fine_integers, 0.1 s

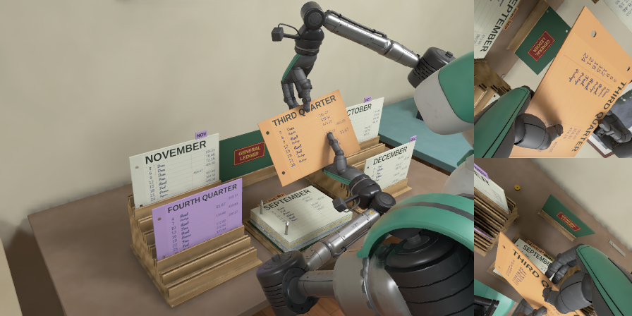R 510 -157 359, -51 10 -85, 84 -18 -52, 12, tips 15 33 124, 24 61 125, 6 60 125, -10 40 63, -21 39 59. L 442 -194 285, 53 -29 80, -78 19 59, 0, tips 18 -41 124, 22 -53 126, 5 -51 125, -12 -48 121, -27 -49 109. Base. Camera -27 659 738, 60 -64 -48, -72 -69 2
50959,-15741,35941,-20788,-16896,4789,1237,1490,3306,12410,2410,6081,12487,641,6006,12541,-976,4018,6313,-2115,3912,5855,44186,-19386,28509,6310,2940,12305,0,1799,-4072,12378,2198,-5326,12627,546,-5072,12514,-1179,-4808,12129,-2673,-4866,10868,0,0,0

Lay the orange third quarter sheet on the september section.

52257,-16302,38000,-20854,-16944,4731,1211,1505,3304,12449,2410,5978,12582,645,6026,12549,-977,4017,6445,-2107,3917,5924,43859,-19238,27858,6425,3023,12277,0,1805,-6977,10954,1914,-3187,11634,489,-4264,12110,-1177,-4565,12004,-2745,-4942,10942,-7,-17,0
